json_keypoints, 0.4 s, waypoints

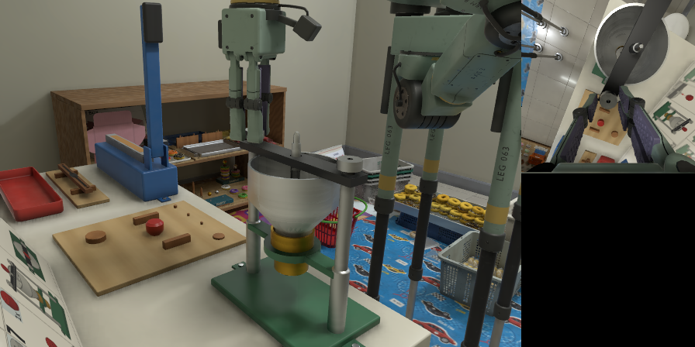R 715 0 1039, 0 0 -100, 93 37 0, 34. Camera 1096 428 1158, -64 -70 -31, -74 67 1
{"arm": {"points": [715.4, -0.1, 1159.2, 689.8, -10.0, 1039.3, 740.4, 10.0, 1039.2]}}

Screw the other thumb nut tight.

{"arm": {"points": [715.5, -0.2, 1159.0, 700.0, -6.0, 1039.0, 730.2, 5.7, 1038.9]}}
